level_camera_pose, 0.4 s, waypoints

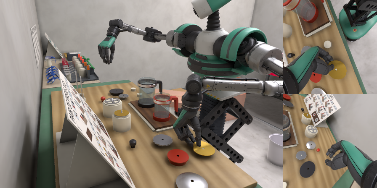R -177 242 1131, 0 100 0, -45 0 -89, 12, tips 15 33 124, 23 61 126, 7 60 125, -10 40 66, -21 39 60. L 199 425 618, 35 82 -45, 51 -57 -64, 1, tips 15 -37 124, 24 -54 125, 6 -52 124, -10 -40 64, -21 -39 58. Base. Camera 466, 0 36 93, 100 -1 0
R456561533500600500455500411012t500500500i500500500m500500500r500500500l500500500 L550606404535582455551443436001t500500500i500500500m500500500r500500500l500500500 B500500500

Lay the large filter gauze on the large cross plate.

Rt499500500i500501500r500501499 L550605404535582455551443436000t501493498i499503499m500503499r500500496l501500496
